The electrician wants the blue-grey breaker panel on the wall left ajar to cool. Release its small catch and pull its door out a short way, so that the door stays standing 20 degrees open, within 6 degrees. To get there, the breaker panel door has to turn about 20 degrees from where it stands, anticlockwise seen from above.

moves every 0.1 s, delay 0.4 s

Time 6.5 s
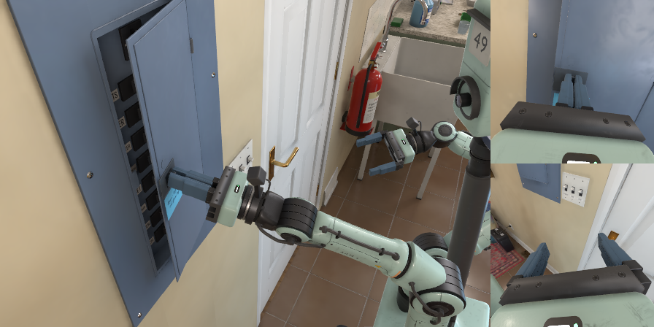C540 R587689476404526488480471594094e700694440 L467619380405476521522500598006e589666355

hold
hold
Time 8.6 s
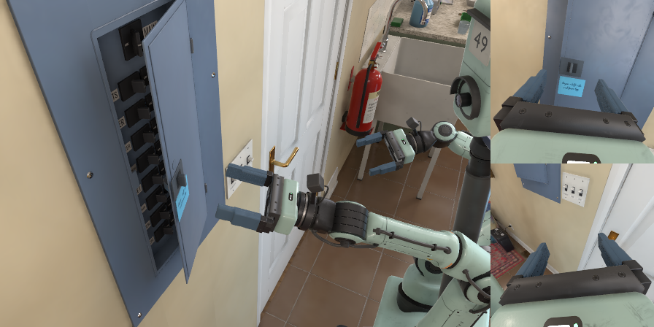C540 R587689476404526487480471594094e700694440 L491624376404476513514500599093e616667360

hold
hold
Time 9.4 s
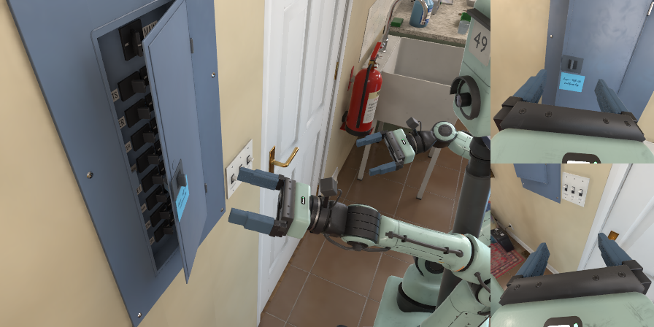C540 R587689476404526488480471594094e700694440 L495625376404476513513499599093e620668360

hold
hold
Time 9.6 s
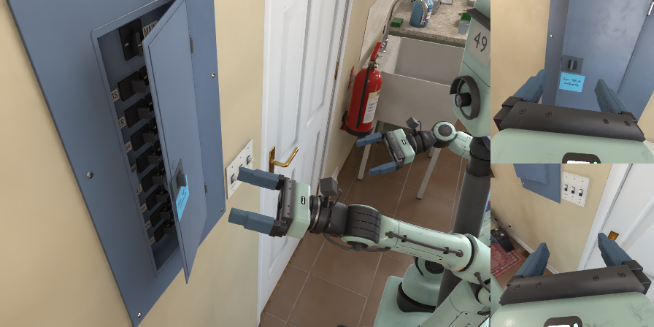C540 R587689476404526488480471594094e700694440 L495625376404476513513500599093e620668360

done
